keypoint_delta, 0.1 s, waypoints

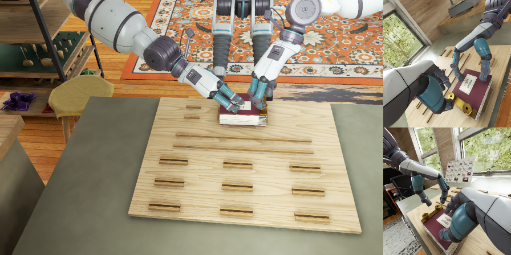R 87 686 827, 70 70 14, 34 -15 -93, 50, tips 22 23 154, 30 93 154, 6 93 155. L 176 656 788, 0 100 0, 63 0 77, 35, tips 22 -30 153, 33 -85 155, 9 -86 154. Base. Camera 772, -4 70 71, 100 5 0

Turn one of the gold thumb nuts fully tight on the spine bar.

R500502500499500504503497497t498498499i500499500m500501500 L500504498503500504498500495t500500500i500500500m501500500 B500500500
